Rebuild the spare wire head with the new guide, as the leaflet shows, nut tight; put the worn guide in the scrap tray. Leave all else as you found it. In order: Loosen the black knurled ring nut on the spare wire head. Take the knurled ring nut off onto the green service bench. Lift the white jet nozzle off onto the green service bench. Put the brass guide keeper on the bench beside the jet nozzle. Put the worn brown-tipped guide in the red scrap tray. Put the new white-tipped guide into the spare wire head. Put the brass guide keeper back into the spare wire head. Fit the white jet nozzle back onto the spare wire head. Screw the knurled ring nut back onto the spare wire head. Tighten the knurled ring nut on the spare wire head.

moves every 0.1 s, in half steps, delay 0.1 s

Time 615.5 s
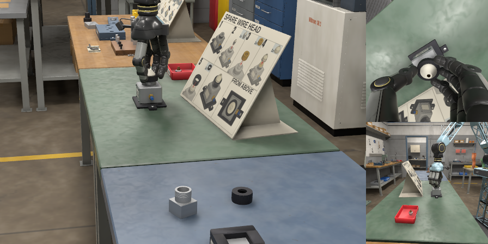C519 R475610701500600501562499579048t500467675i530523676m500538678r470521676e413462640

R499500501499596501500
R499500501500594500500
R499500501500594500500t500527491r500495498e478500526
R500500500500594500500
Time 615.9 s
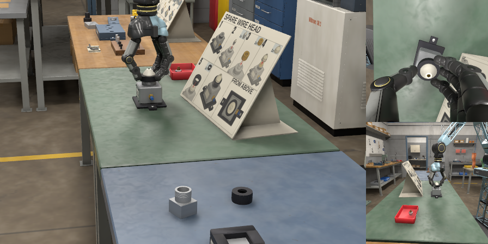C519 R475610701500600500598500517048t500466675i530523676m500538678r470521675e408462647

R501500501500594500500
R501500501500594500500
R501500501501594501500
R501500501501596501500
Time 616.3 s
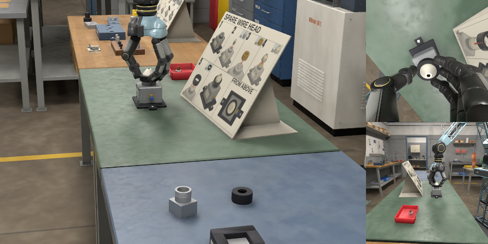C519 R475610702500600500585500448049t500466675i530523676m500538678r470520675e403463654

R501500501500596500500
R501500501500594500500
R501500501500594500500
R503500500501594501500r500496499
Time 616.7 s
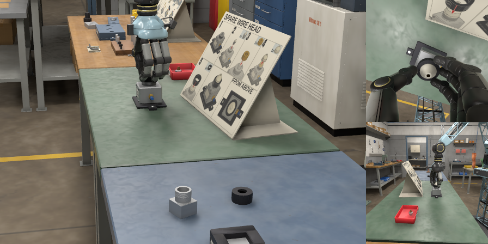C519 R475610702500600500537500407049t500466675i530523676m500538678r470520675e397464662

R503500500501594501500
R503500500500594500500
R503500500500596500500
R501500499500596500500
